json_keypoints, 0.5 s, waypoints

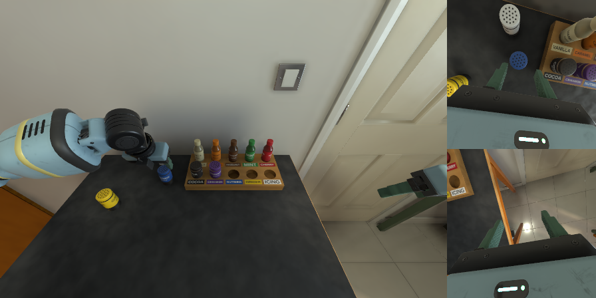R 376 -427 1040, 34 1 -94, 0 -100 -1, 79. L 522 217 969, 34 1 -94, 0 -100 -1, 56. Base. Head 0 42. Camera 182 0 1353, 74 0 -67, 0 -100 0
{"right": {"points": [334.8, -428.0, 1152.6, 375.4, -376.9, 1040.4, 375.9, -476.1, 1039.2]}, "left": {"points": [481.4, 216.5, 1082.0, 522.2, 179.0, 968.9, 522.2, 255.3, 969.3]}, "base": [0.0, 0.0, 0.000], "head": [0.002, 0.733]}

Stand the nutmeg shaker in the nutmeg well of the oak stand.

{"right": {"points": [335.1, -428.0, 1152.5, 375.7, -377.1, 1040.2, 376.1, -476.2, 1039.2]}, "left": {"points": [485.4, 222.0, 1071.4, 526.1, 184.8, 958.3, 526.1, 261.1, 958.9]}, "base": [-0.2, 0.0, 0.000]}
